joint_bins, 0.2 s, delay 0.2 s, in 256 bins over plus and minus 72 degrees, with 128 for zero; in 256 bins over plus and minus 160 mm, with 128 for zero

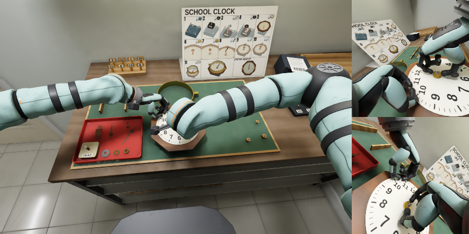R joints 85 41 -84 123 77 -111 143, 438 -45 68, 0 0 -100, 100 -7 0, 9, tips 15 24 90, 15 53 91, 6 38 53. L joints 76 49 -77 97 106 -39 29, 483 5 64, -34 -36 -87, -71 70 -1, 0, tips 15 -31 90, 16 -48 92, 5 -37 62. Torso joints 227. Base. Head -5 46. Camera 148 -6 521, 58 -6 -81, -8 -100 1

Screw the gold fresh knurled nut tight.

127 138 128 124 128 170 66 32 128 128 128 128 128 128 128 128 131 128 128 128 128 128 128 128 2 128 128 128 128 128 128 128 128 128 128 128 128 128 128 128
